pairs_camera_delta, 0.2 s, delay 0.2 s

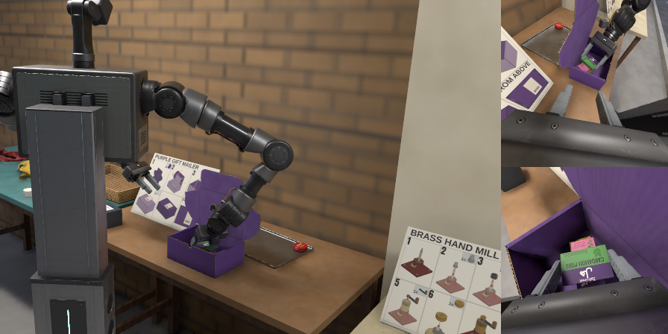R -172 284 1737, -36 52 77, 88 -8 46, 83. L -382 84 1813, 69 71 -15, -41 21 -89, 45. Base. Camera 787, 5 -97 -25

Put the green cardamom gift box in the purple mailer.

R: position x=+0 y=+4 z=+0 rotation rx=-0.1 ry=+0.0 rz=+0.0 grip=+15 | L: position x=+0 y=+0 z=+0 | base forward=+0 left=+0 turn_left=+0.0
